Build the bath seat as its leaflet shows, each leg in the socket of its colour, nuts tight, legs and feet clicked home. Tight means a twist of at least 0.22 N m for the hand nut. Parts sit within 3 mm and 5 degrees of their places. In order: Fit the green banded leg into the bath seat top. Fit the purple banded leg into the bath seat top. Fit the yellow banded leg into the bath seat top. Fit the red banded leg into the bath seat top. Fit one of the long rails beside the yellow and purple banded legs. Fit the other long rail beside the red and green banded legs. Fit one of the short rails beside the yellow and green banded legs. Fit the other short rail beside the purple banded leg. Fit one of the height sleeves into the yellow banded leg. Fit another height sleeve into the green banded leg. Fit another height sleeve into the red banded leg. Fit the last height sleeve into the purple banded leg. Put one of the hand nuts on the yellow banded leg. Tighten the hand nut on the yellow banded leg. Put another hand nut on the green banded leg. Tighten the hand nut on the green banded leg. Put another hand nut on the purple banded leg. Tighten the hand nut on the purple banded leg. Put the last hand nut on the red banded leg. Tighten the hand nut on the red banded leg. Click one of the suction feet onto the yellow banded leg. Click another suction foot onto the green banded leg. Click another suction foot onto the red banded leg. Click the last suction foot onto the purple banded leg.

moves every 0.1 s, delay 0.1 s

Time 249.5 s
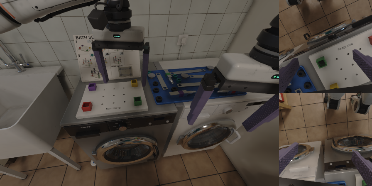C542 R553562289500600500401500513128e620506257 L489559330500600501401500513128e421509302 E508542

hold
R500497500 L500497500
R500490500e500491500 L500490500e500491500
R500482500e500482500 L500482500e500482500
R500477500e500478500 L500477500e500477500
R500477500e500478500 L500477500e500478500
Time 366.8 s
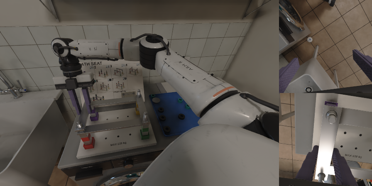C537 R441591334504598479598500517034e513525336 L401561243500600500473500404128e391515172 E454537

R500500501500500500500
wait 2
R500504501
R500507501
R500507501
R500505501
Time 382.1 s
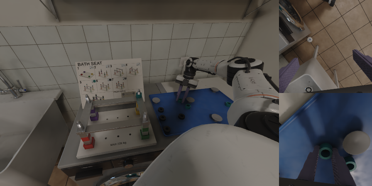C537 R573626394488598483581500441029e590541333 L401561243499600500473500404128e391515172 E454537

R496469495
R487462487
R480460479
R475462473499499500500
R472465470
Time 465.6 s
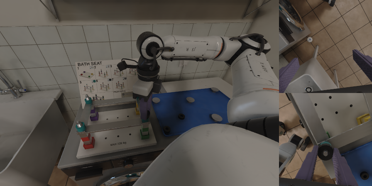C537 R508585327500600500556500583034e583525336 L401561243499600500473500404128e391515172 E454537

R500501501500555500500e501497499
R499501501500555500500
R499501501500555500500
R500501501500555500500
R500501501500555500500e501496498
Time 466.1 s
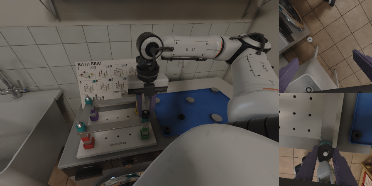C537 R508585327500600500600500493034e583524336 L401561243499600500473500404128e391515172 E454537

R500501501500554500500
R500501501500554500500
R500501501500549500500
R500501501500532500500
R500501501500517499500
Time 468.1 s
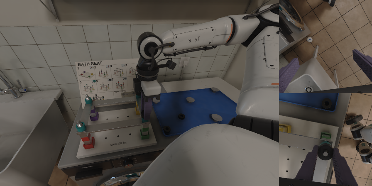C537 R508585327500600499523499403034e583508331 L401561243500600500473500404128e391515172 E454537

hold
hold
hold
hold
hold
R500500499500494500500e501505502
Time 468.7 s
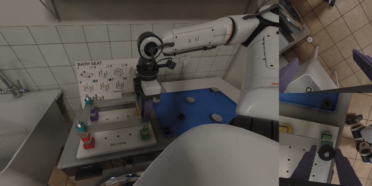C537 R508585327500600499523500403044e583508331 L401561243499600500473500404128e391515172 E454537

R500500498501474500500e501519508
R500501499501456500500e501530512
R500501500500449500500e500530511
R500500500500449500500
R500500500500449500500
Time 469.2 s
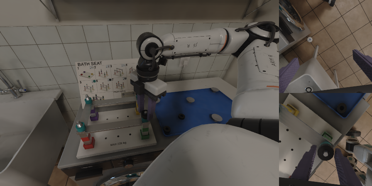C537 R508586327500600500577500437044e583520335 L401561243499600500473500404128e391515172 E454537

R500500500500448500500
R500500500500448500500
R500500500500448500500
R500500500500448500500e501501500
R500500500500449501500
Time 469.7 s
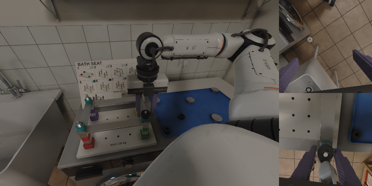C537 R508586327500600500596500529044e583522336 L401561243499600500473500404128e391515172 E454537

R500500500500449501500
R500500500500448500500e501499500
R500500500500448500500
R500499500500448500500
R500500500500448500500
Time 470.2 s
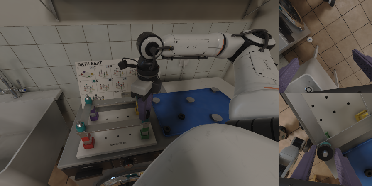C537 R508585327500600500529500596044e583522336 L401561243499600500473500404128e391515172 E454537

R500500500500448500500
R500500500500449500500e500499500
R500500500500449500500
R500500500500448501500
R500500500500448500500
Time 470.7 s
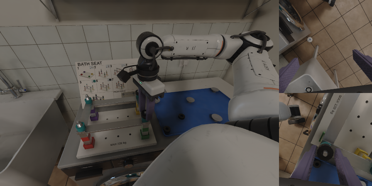C537 R508585327500600500437500577044e583524336 L401561243499600500473500404128e391515172 E454537

R500500500500448500500
R500500499500448500500e500499500
R500500499500449500500
R500500500500448500500
R500501500500448500500
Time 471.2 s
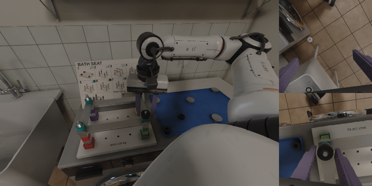C537 R508585327500600500400500490044e583525336 L401561243499600500473500404128e391515172 E454537

R500500500500449500500e500500500
R500500500500448500500
R500499500500454500500
R500500500500475500500
R500500500500493500500
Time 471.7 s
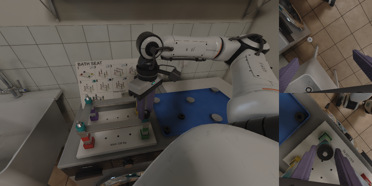C537 R508585327500600500445500416044e582525337 L401561243500600500473500404128e391515172 E454537

hold
R500500500
R500500500501500500486
hold
R500500500
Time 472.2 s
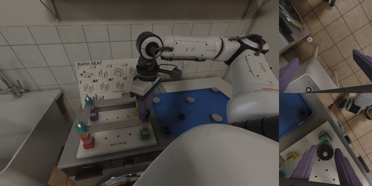C537 R508585327500600501447501415034e582525337 L401561243499600500473500404128e391515172 E454537

hold
R500500500499507500500
R500500500499528500495
R500500500500546500500e501497499
R500500500500553500500
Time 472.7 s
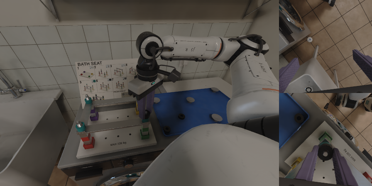C537 R508585327500600500419500441034e582525336 L401561243499600500473500404128e391515172 E454537

R499500500500555500500
R499500500500555500500e502496499
R500500500500555500500
R500500500500555500500
R500500500500555500500
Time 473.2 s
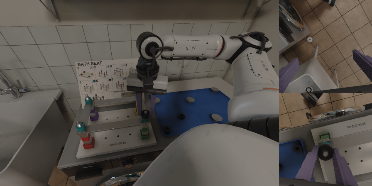C537 R508585327500600500408500540034e583524336 L401561243499600500473500404128e391515172 E454537

R500500500500555500500
R500500500500555500500e500497499
R500500500500555500500
R499500500500555500500
R499500500500555500500e500498500
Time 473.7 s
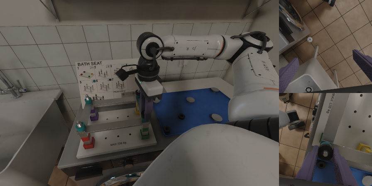C537 R508585327500600500488500599034e583523336 L401561243499600500473500404128e391515172 E454537

R500500500500555500500
R500500500500555500500e500497499
R500500500500555500500
R499500500500555500500
R499500500500555500500e500495499
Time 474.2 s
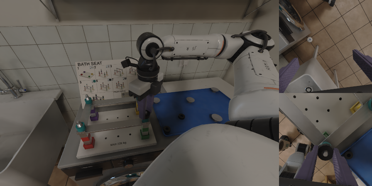C537 R508586327500600500579500561034e583522336 L401561243499600500473500404128e391515172 E454537

R500500500500555500500
R500500500500555500500
R500500500499555500500
R500500500500555500500e501497499
R500500500500555500500
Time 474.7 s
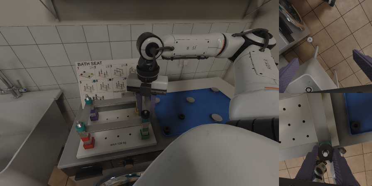C537 R508586327500600500593500462034e583521335 L401561243499600500473500404128e391515172 E454537

R499500500500555500500
R499500500500555500500e501495499
R500500500500548500500
R500500500500527500500
R500500500500509500500
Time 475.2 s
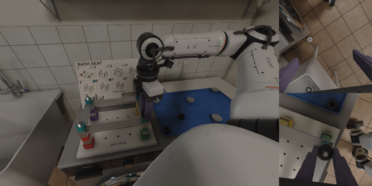C537 R508586327500600500532500405034e583519335 L401561243499600500473500404128e391515172 E454537

hold
hold
R500500500500500500510
R500500500500500500509
hold
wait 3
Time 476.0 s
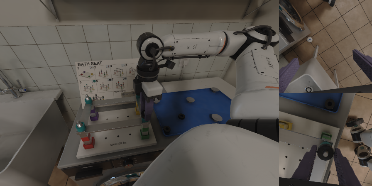C537 R508586327500600500531500405043e583519335 L401561243500600500473500404128e391515172 E454537

R500500500500493500500
R500500500500474500500
R500500500500456500500
R500500500500449500500
R499500500500448500500e501499500
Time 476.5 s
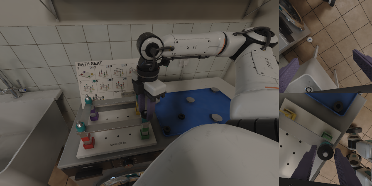C537 R508586327500600500570500429043e583521335 L401561243500600500473500404128e391515172 E454537

R500500500500448500500
R500500500500448500500
R500500500500449500500
R500500500500449501500e501500499
R500500500500448501500
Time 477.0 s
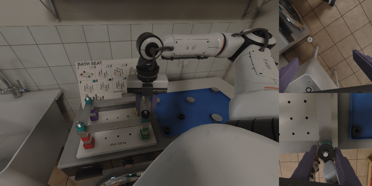C537 R508586327500600500596500528043e583521335 L401561243500600500473500404128e391515172 E454537

R500500500500448500500
R500500500500448500500
R500500500500448500500
R500500500500449500500e500502501
R500500500500449501500
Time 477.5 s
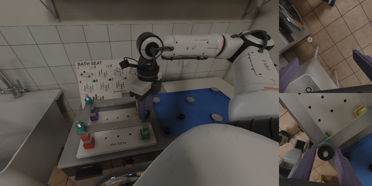C537 R508586327500600500539500592043e583523336 L401560243499600500473500404128e391515172 E454537

R500500500500448501500e502500499
R500500500501448500500
R499500500501448500500
R500501500500448500500
R500500500500448500500
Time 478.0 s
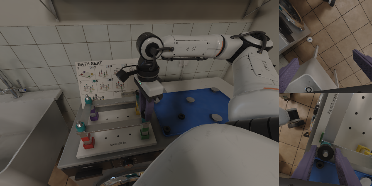C537 R508586327500600500445499584043e583524336 L401561243500600500473500404128e391515172 E454537

R500500500500449500500e500499500
R500500500500449500500
R500500500500448500500
R501500500500448500500
R500500500500448500500e499500500
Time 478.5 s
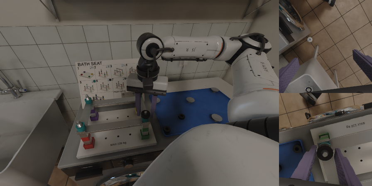C537 R508586327499600500400499491043e583525336 L401561243500600500473500404128e391515172 E454537

R500500500500448500500
R500500500500448500500
R500500500501449500500
R500500500501455500500e499498500
R500500500500474500500
